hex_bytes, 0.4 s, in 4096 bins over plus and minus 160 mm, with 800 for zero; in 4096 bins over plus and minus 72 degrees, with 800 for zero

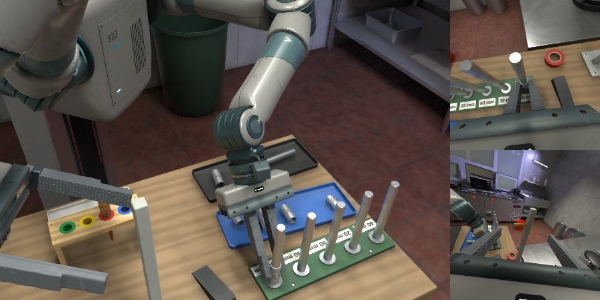R -134 422 341, 97 24 -5, -2 -10 -99, 128. L 92 682 481, 25 82 -51, -90 0 -43, 19. Camera 728, 1 64 76, 100 -1 0

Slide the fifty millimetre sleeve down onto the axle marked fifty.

7FD8057FD8008008000008067FF7FF800800800BC3
